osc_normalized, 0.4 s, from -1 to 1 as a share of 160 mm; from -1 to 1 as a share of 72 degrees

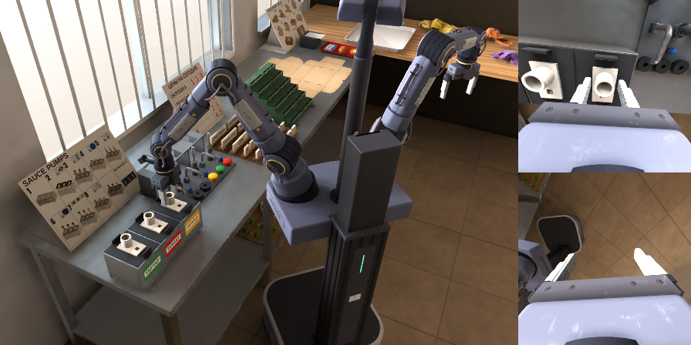R 182 -566 377, 0 0 -100, 0 -100 0, 110. L 165 585 155, 0 0 -100, 71 -70 0, 50. Base. Camera -1102 655 1232, 75 -24 -62, -30 -95 0

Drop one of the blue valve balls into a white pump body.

[-0.004, -0.004, -0.001, 0.000, 0.000, 0.000, -1.00, 0.241, -0.130, 0.239, 0.002, -0.001, -0.113, 0.09, 0.000, 0.000, 0.000]
